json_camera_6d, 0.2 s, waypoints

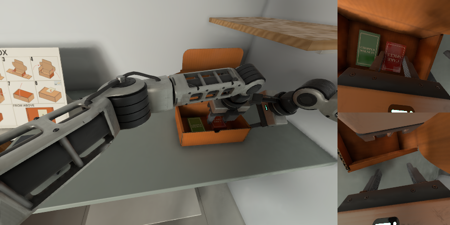R 303 15 512, -22 28 93, -8 -96 27, 70. L 185 29 501, -3 53 85, 99 -6 8, 50. Base. Head 6 40. Camera 392, 0 -77 -64
{"right": {"position": [0.303, 0.015, 0.512], "rotation": [-0.971, 0.014, -0.239, -0.081, -0.959, 0.273], "gripper": 0.070}, "left": {"position": [0.185, 0.029, 0.501], "rotation": [-0.097, -0.847, 0.523, 0.995, -0.064, 0.080], "gripper": 0.050}, "base": [0.000, 0.000, 0.000], "head": [0.098, 0.698]}

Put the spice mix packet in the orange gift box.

{"right": {"position": [0.303, 0.015, 0.512], "rotation": [-0.971, 0.014, -0.239, -0.081, -0.959, 0.273], "gripper": 0.070}, "left": {"position": [0.186, 0.048, 0.516], "rotation": [-0.092, -0.848, 0.522, 0.995, -0.061, 0.076], "gripper": 0.040}, "base": [0.000, 0.000, 0.000], "head": [0.098, 0.698]}
